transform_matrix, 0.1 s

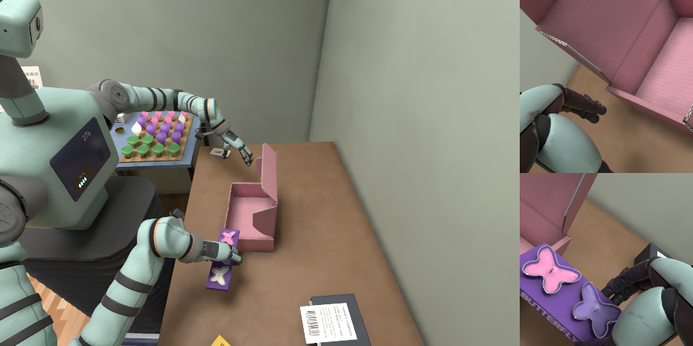R 440 -158 126, 1 20 -98, 100 -2 1, 49, tips 13 10 104, 17 71 106, 3 71 105. L 440 226 137, -1 -1 -100, -94 34 0, 81, tips 13 11 103, 18 -89 104, 4 -90 105. Base. Camera 553 -474 725, -3 73 -68, 100 3 -1
right matrix: 0.022 1.000 0.013 0.440 0.979 -0.024 0.202 -0.158 0.202 0.008 -0.979 0.126; gripper: 0.049; thumb: 0.013 0.010 0.104; index: 0.017 0.071 0.106; middle: 0.003 0.071 0.105
left matrix: -0.341 -0.940 -0.005 0.440 -0.940 0.341 -0.006 0.226 0.007 0.003 -1.000 0.137; gripper: 0.081; thumb: 0.013 0.011 0.103; index: 0.018 -0.089 0.104; middle: 0.004 -0.090 0.105
base: 0.000 0.000 0.000

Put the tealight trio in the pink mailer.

right matrix: 0.015 1.000 0.000 0.429 0.978 -0.015 0.208 -0.102 0.208 -0.003 -0.978 0.124; gripper: 0.034; thumb: 0.014 0.026 0.102; index: 0.017 0.060 0.105; middle: 0.004 0.066 0.104
left matrix: -0.341 -0.940 -0.005 0.440 -0.940 0.341 -0.007 0.226 0.008 0.002 -1.000 0.137; gripper: 0.080; thumb: 0.013 0.010 0.103
